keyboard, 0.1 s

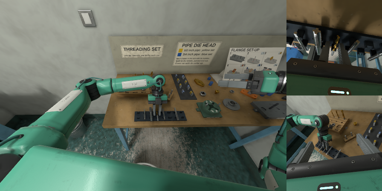R 333 241 311, -68 41 60, 72 22 66, 110. L 85 520 326, 2 86 -50, 100 -1 2, 22. Base. Head 9 47. Camera 1411, 0 73 68, 100 0 0

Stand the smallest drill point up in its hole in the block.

L> x22
